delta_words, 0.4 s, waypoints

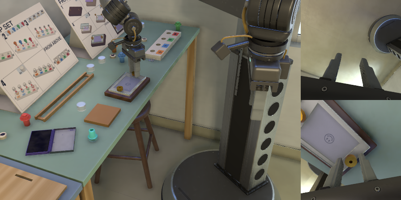R -83 736 1260, 0 100 0, -51 0 86, 34. L 202 430 585, 0 100 0, 18 0 98, 40. Base. Camera 781, -1 57 82, 100 3 0

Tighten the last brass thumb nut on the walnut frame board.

R up 2 ccw 40 L right 0 B500500500
